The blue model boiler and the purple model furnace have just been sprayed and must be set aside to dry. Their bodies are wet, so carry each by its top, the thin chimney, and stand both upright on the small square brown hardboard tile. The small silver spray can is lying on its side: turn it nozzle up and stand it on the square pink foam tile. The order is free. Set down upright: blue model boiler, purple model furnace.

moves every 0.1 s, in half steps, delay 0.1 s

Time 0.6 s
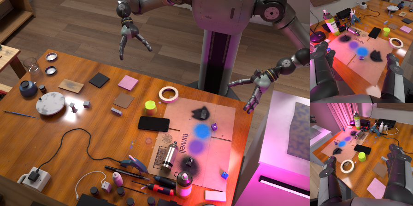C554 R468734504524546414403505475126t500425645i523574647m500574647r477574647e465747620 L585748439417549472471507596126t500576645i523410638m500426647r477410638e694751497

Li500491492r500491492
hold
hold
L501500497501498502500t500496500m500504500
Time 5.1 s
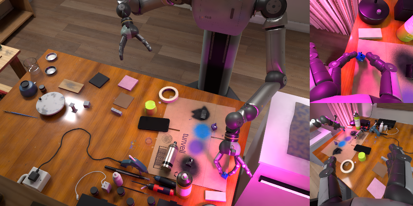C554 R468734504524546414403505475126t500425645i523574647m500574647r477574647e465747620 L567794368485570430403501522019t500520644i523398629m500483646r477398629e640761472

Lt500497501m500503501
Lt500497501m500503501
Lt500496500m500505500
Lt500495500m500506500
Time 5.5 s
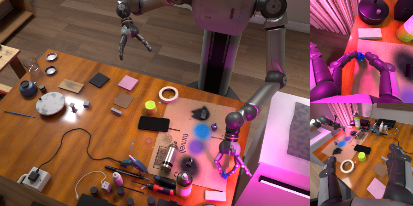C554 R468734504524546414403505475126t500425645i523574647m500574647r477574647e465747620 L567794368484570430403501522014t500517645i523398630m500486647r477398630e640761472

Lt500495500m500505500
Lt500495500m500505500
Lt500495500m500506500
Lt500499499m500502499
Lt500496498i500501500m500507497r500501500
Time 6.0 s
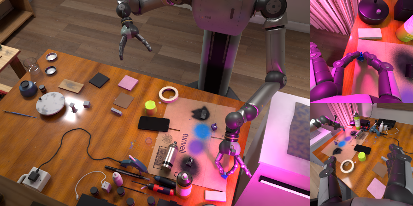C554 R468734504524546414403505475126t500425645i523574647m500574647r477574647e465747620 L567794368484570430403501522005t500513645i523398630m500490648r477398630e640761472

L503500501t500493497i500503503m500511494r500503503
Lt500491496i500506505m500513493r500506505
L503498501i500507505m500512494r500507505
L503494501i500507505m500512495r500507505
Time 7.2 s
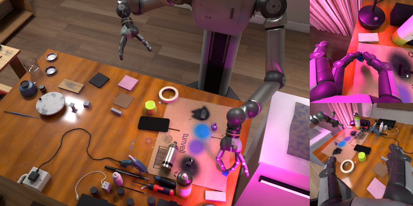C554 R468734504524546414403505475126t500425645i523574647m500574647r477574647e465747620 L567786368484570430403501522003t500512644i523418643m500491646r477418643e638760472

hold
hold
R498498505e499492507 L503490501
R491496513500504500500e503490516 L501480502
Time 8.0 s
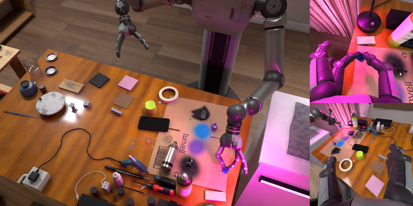C554 R462733509520546413402505480126t500425645i523574647m500574647r477574647e468744626 L565778369483569430403501524003t500512644i523422645m500491646r477422645e636760471

R438482559500516500500e525474548 L423456533500520500500e450492493
R437482562500518500500e524476540 L415472539500522500500e452490497
R437484562500518500500e521484530 L410486544500526500500e452494501
R441484557500516500500e516492519 L410494548500526500500e455496504
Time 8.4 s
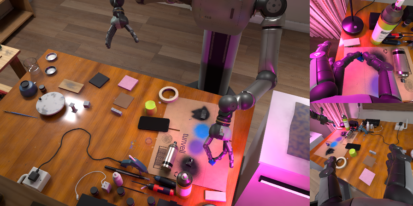C554 R449730521510545411400505492126t500425645i523574647m500574647r477574647e474738637 L549769376473569433407501538003t500512644i523422645m500491646r477422645e626758471

R450484549500514500500e511494513 L409496551501526502500e456498506
R461488539501512502500e509486518 L411498554501526502500e457498508
R475492526501508502500e509480518 L416500556500524500500e458498509
R487494515500504500500e507482514 L416498561500526500500e459496511
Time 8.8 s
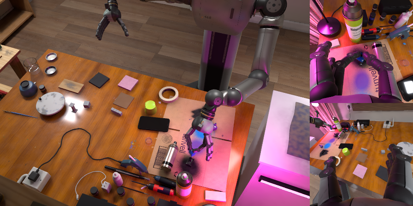C554 R437727532500545411400505502126t500425645i523574647m500574647r477574647e477736641 L528769387460570440417500555003t500512644i523422645m500491646r477422645e617758472

R495496509 L417496562500526500500e459494511
L419498566500526500500e459494511
L421498567501524502500
L425498570501524502500
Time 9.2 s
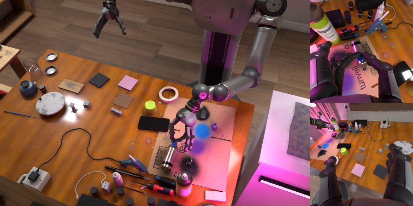C554 R434727534498546411400505504126t500425645i523574647m500574647r477574647e478734643 L509769401450570449429501570003t500512644i523422645m500491646r477422645e608757475

L427498573500526500500
L427498578500526500500e462492514
L429496579501526502500e464490513
L432496580501526502500
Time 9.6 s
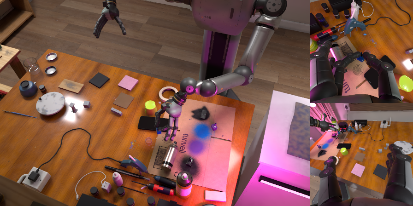C554 R434727534498546411400505504126t500425645i523574647m500574647r477574647e478734643 L490769419440570460445500583003t500512644i523422645m500491646r477422645e597756479

L435498582500526500500
L439498585500524500500
L442498586500524500500
L444498587500524500500e466488517
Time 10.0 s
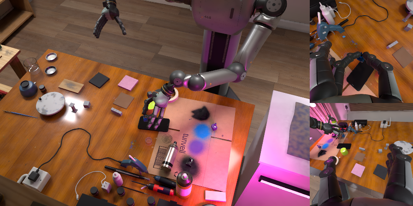C554 R434727534498546411400505504126t500425645i523574647m500574647r477574647e478734643 L476769437434570472462500592003t500512644i523422645m500491646r477422645e589755484

L446496591501526502500
L451498591501526502500e470484512
L451498595500526500500e476472496
L455502595500524500500e478468491
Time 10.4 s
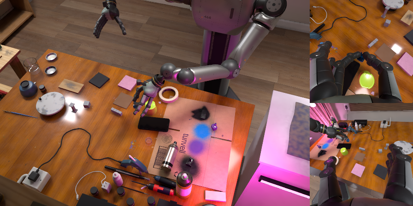C554 R434727534498546411400505504126t500425645i523574647m500574647r477574647e478734643 L465769455430569484478500598003t500512644i523422645m500491646r477422645e584753487

L459512595500524500500e479474494
L464524591500522500500e481478498
L470540577500520500500e487484500
L479554566501518502500e491486495
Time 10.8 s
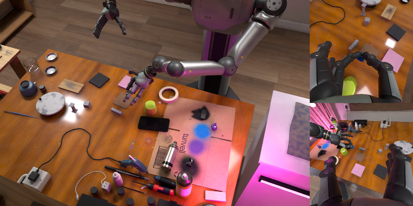C554 R434727534498546411400505504126t500425645i523574647m500574647r477574647e478734643 L455772475428570496495501600003t500512644i523422645m500491646r477422645e580747486

L488558544501510502500e497498499
L495554522501506502500
L500538509
L504522503
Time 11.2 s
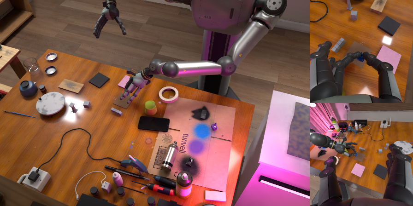C554 R434727534498546411400505504126t500425645i523574647m500574647r477574647e478734643 L451784485428569502504500600003t500512644i523422645m500491646r477422645e579747486

L503510501
hold
hold
hold
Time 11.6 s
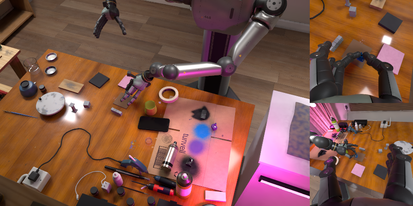C554 R434727534498546411400505504126t500425645i523574647m500574647r477574647e478734643 L451788485428569503504500600003t500512644i523422645m500491646r477422645e580748486

hold
hold
R505496502
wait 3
L503502501
L502506499
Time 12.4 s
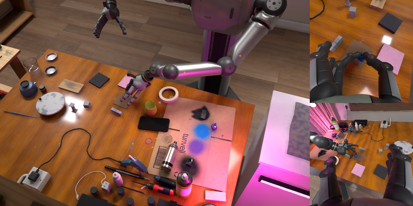C554 R435727534498546411400505504126t500425645i523574647m500574647r477574647e478734643 L451788485428569503504500600003t500512644i523422645m500491646r477422645e580748487

L502514495
L502520495
L501520497
L501516497
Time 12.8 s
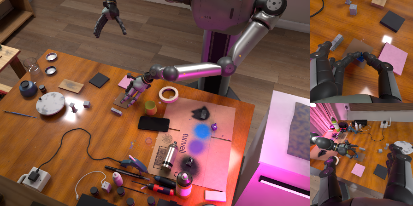C554 R435727534498546411400505504126t500425645i523574647m500574647r477574647e478734643 L451792484428569503504500600003t500512644i523422645m500491646r477422645e580748487

L501510502
L502506504
L503502501
hold
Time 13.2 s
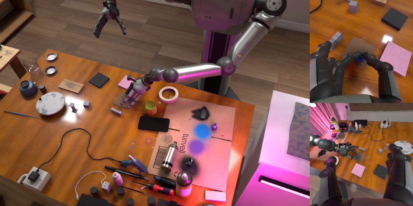C554 R435727534498546411400505504126t500425645i523574647m500574647r477574647e478734643 L451794484428569503504500600003t500512644i523422645m500491646r477422645e580749488

hold
hold
hold
Ri500505498r500505498
Ri500514493r500514493
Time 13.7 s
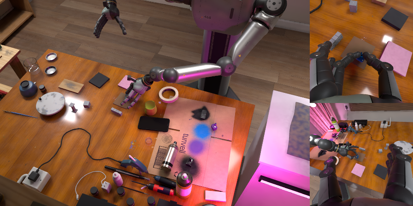C554 R435727534498546411400505504126t500425645i523574646m500574647r477574646e478734643 L451794484428569503504500600003t500512644i523422645m500491646r477422645e580749488

Ri500523487r500523487
hold
Ri500513491r500513491
Ri500510492r500510492
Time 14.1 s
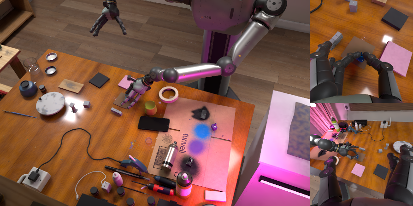C554 R435727534498546411400505504126t500425645i523595635m500574647r477595635e478734643 L451794484428569503504500600003t500512644i523422645m500491646r477422645e580749488

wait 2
Lt500494498m500510496
Lt500498499m500503499
Lt500501500m500499500
hold
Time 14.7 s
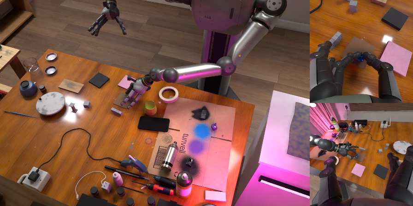C554 R435727534498546411400505504126t500424645i523603629m500574647r477603629e478734643 L451794484428569503504500600004t500513645i523422645m500491647r477422645e580749488

Lt500501500m500499500
Lt500501500m500499500
Lt500503500m500497500
Lt500508500i500492496m500492500r500492496
Lt500508500i500486493m500491500r500486493
Lt500506500i500482490m500493500r500482490
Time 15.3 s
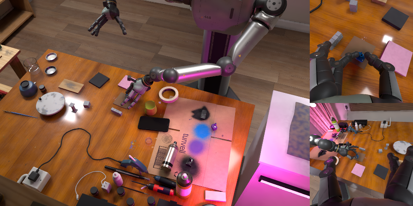C554 R435727534498546411400505504126t500424645i523603629m500574647r477603629e478734643 L451794484428569503504500600017t500519645i523416642m500484647r477416642e580749488

Li500484490r500484490
Lt500501500i500489491r500489491
Rt500502500m500499500 L503496501i500493494r500493494
Rt500505500m500495500 L503490501
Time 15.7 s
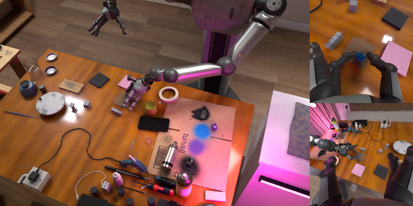C554 R435727534498546411400505504126t500425645i523603629m500574647r477603629e478734643 L451794484428569503504500600024t500522645i523402633m500480647r477402633e580749488

Rt500508500m500492500 L503480501i500496496r500496496
Rt500510500m500490500 L504462500
Rt500510500m500489500 L510444497500498500500e496482487
Rt500509500m500489500 L523432487500496500500
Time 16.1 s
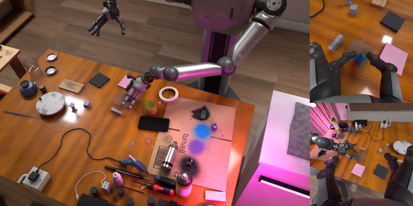C554 R435727534498546411400505504110t500435645i523603629m500562647r477603629e478734643 L452787484428569502503500600024t500522645i523402633m500480647r477402633e580747486

R504498500t500507499m500489499 L537426475500496500500
R503498492498502501500t500506499m500489499 L556432464501492502500i500496496r500496496
R502502481498504501500t500506500m500489500 L571446454500490504500
R501508466496508500500t500507500m500489500 L582462449500490504500i500494494r500494494e559522469
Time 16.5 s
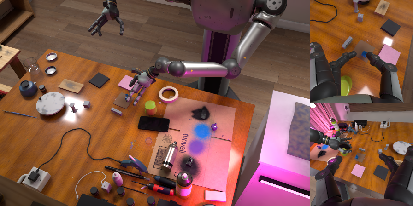C554 R435727532497545411400505505089t500443645i523603629m500549646r477603629e478735642 L462773476427568498498500600024t500522645i523402633m500480647r477402633e588749480

R502512448493510499500t500508500m500489500 L591470445499488503500e565522469
R503518428490514498500t500509500m500488500 L592480447499488503500e568524476
R504520416488516497500t500509500m500488500 L591488449500488504500i500496496r500496496e569524482
R509520422489516496500t500509500m500488500e485548452 L581492456502488504500
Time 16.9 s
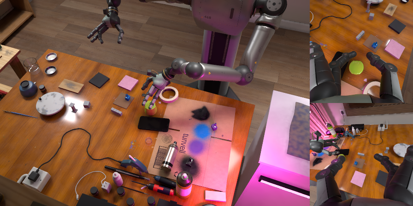C554 R434731517489539408401507514068t500451645i523603629m500536647r477603629e475739638 L481768464425566491488501599024t500522645i523401632m500480647r477401632e603755475

R512516437492514497500t500509500m500488500e489578423 L565496469501492502500
R511514441494512496500t500509500m500495500e494588405 L558496472499492503500
R515514439496510495500t500509500m500495500e500590391 L559496471499492503500
R522516436496510495500t500510500e508586378 L566494470501492502500i500496496r500496496
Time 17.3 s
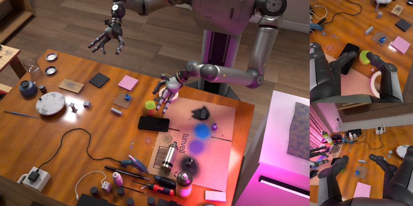C554 R436735503482535408403511523049t500460645i523603629m500527646r477603629e474757619 L494767457425564486482500598024t500522645i523402633m500480647r477402633e614758473

R526516430496512495500t500511500e516574381 L569492469501492502500
R532518424497512493500t500505500e523562382 L576490465499490503500
R541520416498512492500t500509498i500497502m500486496r500497502e530552388 L589488464497488504500
R551522409500512491500t500502499i500500501m500499500r500500501e528538406 L599488461499488503500i500496496r500496496
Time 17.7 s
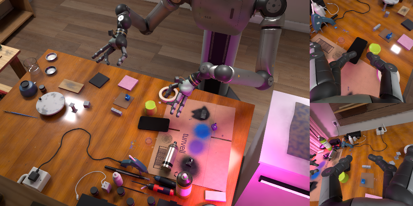C554 R443739485476533409406517530037t500469645i523602629m500523646r477602629e479771593 L511765449425562479474501597024t500522645i523402633m500480647r477402633e628761472

R557522410500510491500t500505500m500502501e527526423 L600486463500488504500
R561524415501508488500i500502499m500507502r500502499e531522427 L599486465500488504500
R566524417503506488500e537520424 L601486465497486504500
R572522423506504488500e551520417 L603486466497486504500i500496496r500494494
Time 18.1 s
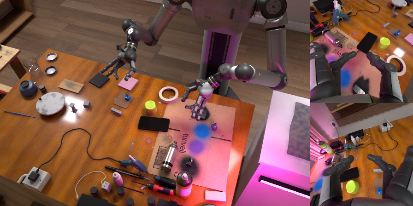C554 R454744468474536410409523536034t500473645i523603629m500524647r477603629e483775581 L530763442425560473466500594024t500522645i523402633m500480647r477402633e642761473

R576522428506502490500e566522417 L601486469499486503500
R581522429507500492500e594524410 L603486470499486503500
R582524436509498491500e612520419 L601486474498488505500r500496496
R587522440510496493500e603512441 L601486475498488505500i500496496
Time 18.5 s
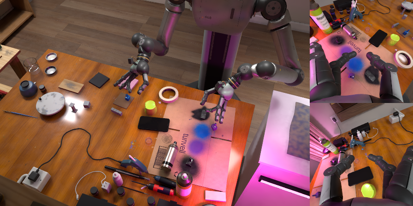C554 R470749452476542413411527538034t500474645i523603629m500525647r477603629e498780562 L552760434427558464456500590024t500522645i523402633m500480647r477401632e661759477

R589518446510494493500e550504474 L602486477497486504500
R590520452511492495500e498498492 L601486480497486504500
R589520459512492497500e488494493 L600484481497486504500
R595524463512488497500 L600484482497484504500r500496496e571478559
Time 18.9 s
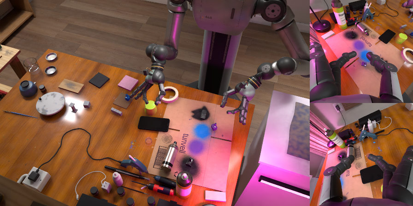C554 R493754438483552416411528535034t500474645i523603629m500525647r477603629e511781553 L578756428429554455446500584024t500522645i523403634m500480647r477402633e686754490

R597520466513486498500 L600486482497486504500i500496496e562484563
R601520469513486500500 L601486484497486504500e553486568
R601520475512484503500 L596486487496486502500e539494566
R600522482513482505500 L581486492496486502500r500496496e524500555
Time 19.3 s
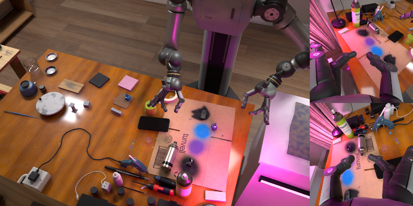C554 R513759432491559419408526529034t500474645i523603629m500525647r477603629e511779548 L597754424433552447438500579024t500522645i523403634m500480647r477402633e696751501

R602524486514482506500 L565488493498488501500
R605526491513482509500 L547492495498492501500i500496497
R603526497513480509500 L528496498498496501500
R600530505514480511500 L513496500r500496496
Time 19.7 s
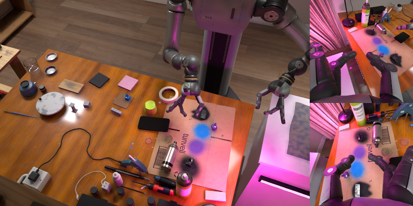C554 R538765429498567426403516517034t500474645i523603629m500525647r477603629e513776540 L611752422436550442433500574024t500522645i523402633m500480647r477402633e700752512

R600532509513480514500 Li500496496
R595540512511480514500 Li500496497r500494494
R583544515511482513500
R565546515508486512500
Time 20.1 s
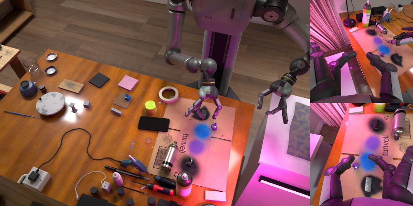C554 R557773431500573432400506505034t500474645i523603629m500525647r477603629e515774536 L612752422436550442433500574024t500522645i523399631m500480647r477402633e700752512

R545546511504492509500 Lr500496496
R521538507503496505500
R506526504
R501512502
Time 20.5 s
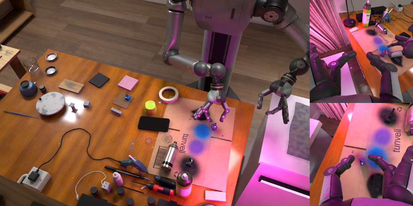C554 R565783433499575434400499500034t500474645i523603629m500525647r477603629e511772533 L612752422436550442433500574024t500522645i523397629m500480647r477401633e700752512

R499502503
Lr500496496
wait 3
L497498504r500496496
R497498504 L495498504
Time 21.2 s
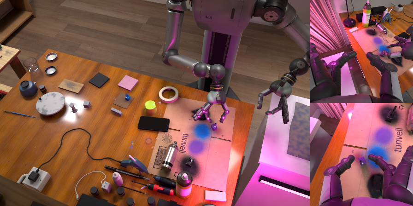C554 R565783433500575434400499500034t500474645i523603629m500525647r477603629e511772534 L612752422436550442433500574024t500522645i523397629m500480647r477402633e700752512

hold
R496498502
Lr500494494
hold
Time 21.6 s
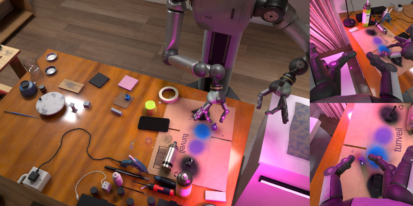C554 R565783433500575434400499500034t500474645i523603629m500525647r477603629e511772534 L611752422436550442433500574024t500522645i523397629m500480647r477402633e700752512

Rt500503500m500497500
R500502504t500505500m500495500 Lr500496496
R501510506t500506500m500495500
R502518508t500503499m500497499
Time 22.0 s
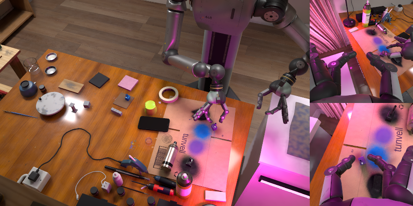C554 R565784433500575434400500500028t500476645i523603629m500522647r477603629e511772534 L611752422436550442433500574024t500522645i523397629m500480647r477401632e700752512

R502524508t500501500m500499500
R501526506t500502500m500498500
R500524504t500505499i500499501m500493498r500499501e490502507 Lr500496496
R499516503t500501500m500500501e495502509
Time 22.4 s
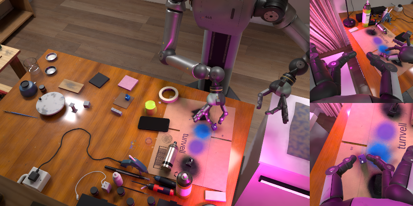C554 R566790434500575434400499500023t500479645i523603629m500519647r477603629e507772534 L611752422436550442433500574024t500522645i523397629m500480647r477402633e700752512

R499510503i500500499m500501500r500500499e496500502
Re496498497
Ri500501499m500501500r500501499 Lr500496496
Rt500500501
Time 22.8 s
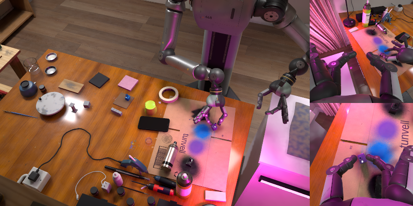C554 R566792434500576434400499500021t500480645i523600632m500519646r477600632e506772535 L611752422436550442433500574024t500522645i523397629m500480647r477402633e700752512

Rt500504500m500496500
Rt500505500
Rt500506500i500502498m500495500r500502498 Lr500496496
Rt500505500m500495500 Lr500494494
